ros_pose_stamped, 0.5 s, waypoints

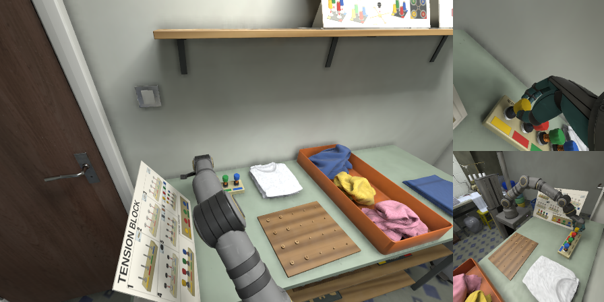R 675 72 891, 6 0 -100, 99 -14 6, 21, tips 12 23 104, 20 55 106, 6 56 105. Base. Camera 25 136 1483, 80 -22 -56, -27 -96 0
pose: {position: {x: 0.6750, y: 0.0719, z: 0.8915}, orientation: {x: 0.753, y: 0.657, z: 0.023, w: 0.019}}
gripper: {position: 0.0205}
thumb: {thumb_x: 0.0119, thumb_y: 0.0228, thumb_z: 0.1043}
index: {index_x: 0.0203, index_y: 0.0554, index_z: 0.1057}
middle: {middle_x: 0.0056, middle_y: 0.0565, middle_z: 0.1050}
base: {forward: 0.0000, left: 0.0000, turn_left: 0.000}

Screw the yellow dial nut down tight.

pose: {position: {x: 0.6755, y: 0.0725, z: 0.8926}, orientation: {x: 0.952, y: 0.303, z: 0.011, w: 0.032}}
gripper: {position: 0.0055}
thumb: {thumb_x: 0.0136, thumb_y: 0.0379, thumb_z: 0.1003}
index: {index_x: 0.0187, index_y: 0.0465, index_z: 0.1031}
middle: {middle_x: 0.0052, middle_y: 0.0485, middle_z: 0.1024}
base: {forward: -0.0001, left: 0.0000, turn_left: 0.000}
